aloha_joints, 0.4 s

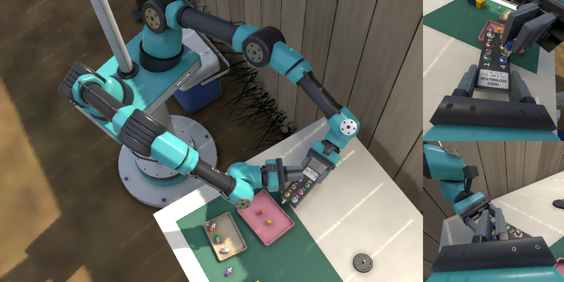R joints -3 59 80 122 47 20, 798 26 126, 70 71 -1, 71 -70 1, 10. L joints 0 71 40 47 75 74, 818 74 66, 0 -91 -42, -100 0 -1, 60. Camera 1122 -541 1585, -37 29 -88, 74 67 -10
[-0.002, 1.234, 0.702, 0.818, 1.310, 1.300, 0.63, -0.059, 1.034, 1.400, 2.138, 0.827, 0.345, 0.11]

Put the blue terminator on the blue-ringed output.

[-0.001, 1.235, 0.701, 0.823, 1.313, 1.298, 0.53, -0.058, 1.043, 1.398, 2.142, 0.832, 0.337, 0.00]
